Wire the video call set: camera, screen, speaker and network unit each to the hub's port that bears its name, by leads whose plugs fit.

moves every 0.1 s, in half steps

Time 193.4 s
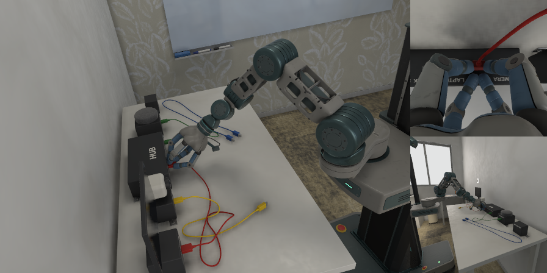C535 R445682472423560481474442423014t500478656i523500656m500511657r489500657e536593462

Ri470500482r499500501
Rm500503501r498500502
Rm500504502r497500503
Rm500505503r496500504
Ri469500482m500507503r494500504
Ri481500491m500508504r492500505
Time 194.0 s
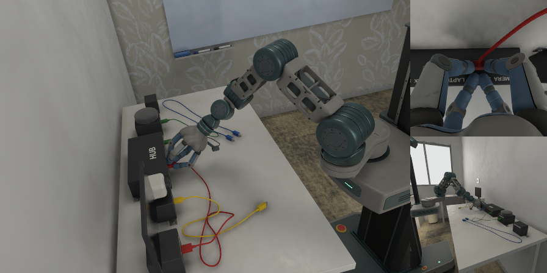C535 R445682472423560481474442423013t500478655i524500656m500510657r490500657e536593462

Rt500510494i503500499m500502501r497500500
Rt500486500i511500499m500503502r495500501
Rt500481499i510500498m500504502r493500501
R477500488501498504500t500478499i510500497m500506503r492500502
Rt500494500i502500500m500508505r490500504
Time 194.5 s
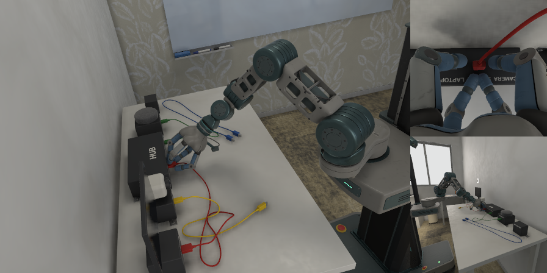C535 R445682472422560481474442423031t500459654i536500654m500509656r490500655e536594462

Rt500508501i497500501r489500506
hold
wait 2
R477502488
hold
hold
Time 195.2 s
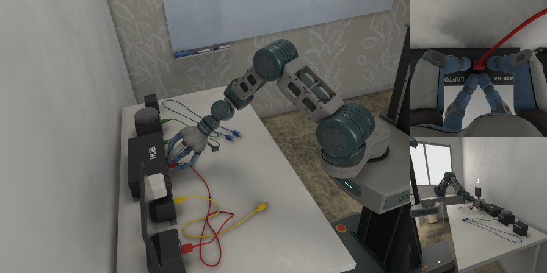C535 R445682472422560481475442423021t500469655i532500655m500509656r490500656e536594462

R489498494
R500494500
R511490504
R517488505t500503500i499500501m500501500r500500501
R514494501m500498497r505500498
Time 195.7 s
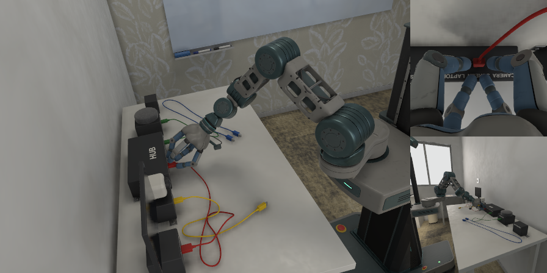C535 R447680473422559480476442422026t500470655i532500655m500515660r483500660e538592462

R507498503t500501501m500496497
Ri499500501r503500498
Rt500498501m500499500
Rt500499501m500506500r494500500
Rt500499501i500500501
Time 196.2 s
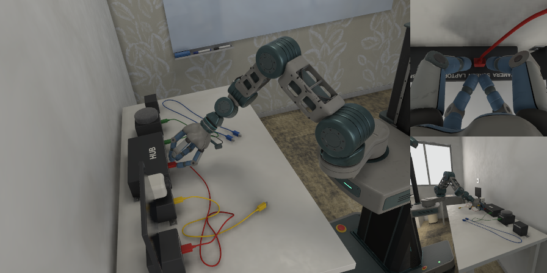C535 R448680473422559480476442422025t500470657i531500657m500514657r486500658e539592462

Rm500505500
R500500498
hold
hold
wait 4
R506502499503502493500
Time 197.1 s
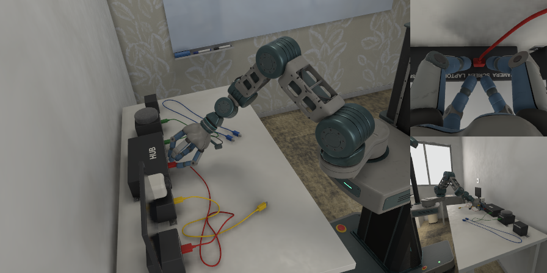C535 R448680473422559480476442422029t500470657i531500658m500518658r482500658e539592462

R512506498505502485500
R514506498505504481500
R514506501505504483500
R521508504504502489500
R525512506e514502498
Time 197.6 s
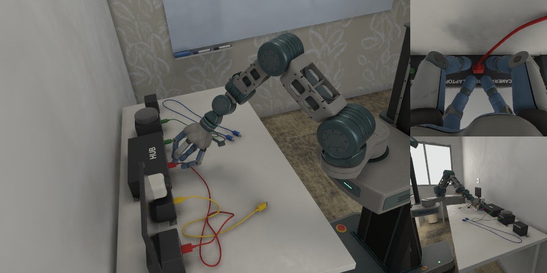C535 R452682473430569485467449421029t500470657i531500658m500518658r482500658e540588458

R519520507
R509524503
R496520499
R489510496
R485502495
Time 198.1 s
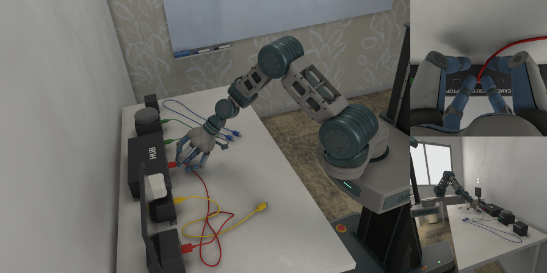C535 R453687474430570485466449421029t500470657i531500658m500518658r483500658e539591459

R481498493
R474498490m500502501r497500501
R470498489m500507503r493500503
R470500491m500512505r488500505
R472500491m500516507r482500507
